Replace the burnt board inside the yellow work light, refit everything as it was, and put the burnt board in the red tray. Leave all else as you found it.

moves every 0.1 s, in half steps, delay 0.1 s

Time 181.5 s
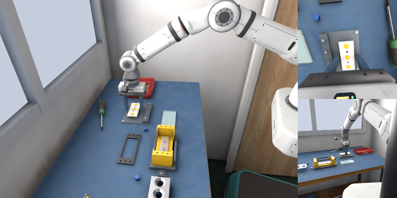C532 R478637447500600500401500515056e559535432

hold
R502498500500500500484
hold
hold
R500500500
hold
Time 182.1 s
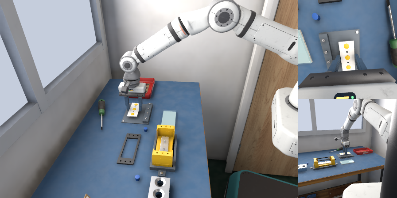C532 R479637447500600500401500515044e559535432

hold
R500500500500500500496
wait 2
R500484500
R501464496
R507432483
R518414462
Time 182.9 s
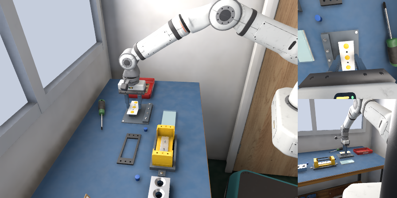C532 R479631446500600500401500515043e561531432

R533428434
R545462412
R551488399
R551496397
R551498397
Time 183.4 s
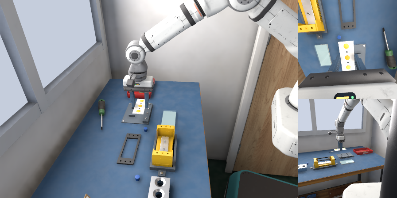C532 R489621425500600500401500515043e569515420

R551498397
R551498397500500500500
R551498397
R551500397
R548500402
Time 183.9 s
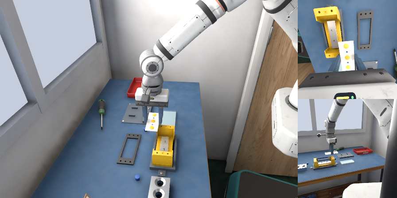C532 R502621398500600500401500515043e577507407

R541500420
R530504440
R518528466
R506548487
R502550498
